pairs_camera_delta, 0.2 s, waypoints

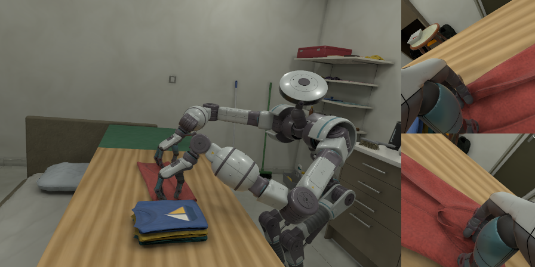R -180 166 1484, -7 97 25, -93 3 -37, 33, tips 21 31 153, 30 84 154, 6 85 155. L -128 256 1149, -7 97 24, 93 -3 36, 32, tips 21 -32 154, 30 -84 155, 6 -84 154. Base. Camera 551, 11 -97 -22

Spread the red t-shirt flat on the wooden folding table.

R: position x=+18 y=+1 z=+6 rotation rx=+0.2 ry=+0.2 rz=-0.9 grip=+1 thumb thumb_x=+0 thumb_y=+0 thumb_z=+1 index index_x=+0 index_y=+0 index_z=+1 middle middle_x=+0 middle_y=+1 middle_z=-1 | L: position x=+14 y=+0 z=+5 rotation rx=+0.4 ry=+0.3 rz=-1.0 thumb thumb_x=+0 thumb_y=+1 thumb_z=-1 index index_x=+0 index_y=+1 index_z=+0 middle middle_x=+0 middle_y=+0 middle_z=+0 | base forward=+0 left=+0 turn_left=+0.0
